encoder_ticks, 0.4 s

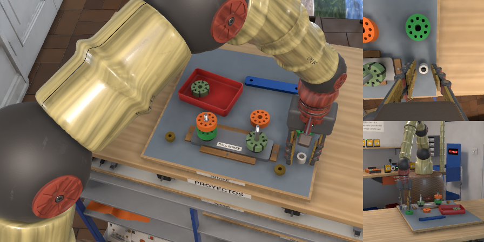R joints 24 27 34 81 0 37 -30, 586 -246 41, 0 0 -100, 11 -99 0, 38. Torso joints 259. Camera 9 -295 868, 53 34 -78, 44 -90 -9
2321,2350,2439,2973,2050,2473,1702,38,259

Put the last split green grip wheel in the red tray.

2320,2327,2428,2983,2051,2498,1702,65,259
